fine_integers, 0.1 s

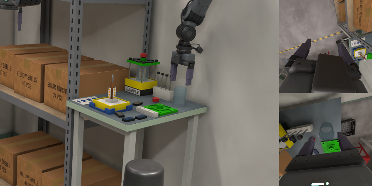R 248 -454 893, 0 1 -100, -86 -51 -1, 77. L 392 279 1072, 0 0 -100, 0 -100 0, 94. Base. Camera -1610 219 1339, 94 -25 -25, -24 -97 8
24827,-45406,89311,-27194,15558,4,7651,39225,27912,107245,-31414,-3,-3,9400,0,0,0

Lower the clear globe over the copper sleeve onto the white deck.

24748,-45399,88875,-27211,15542,-9,7651,39243,27916,107241,-31416,-2,-1,9400,-2,2,0
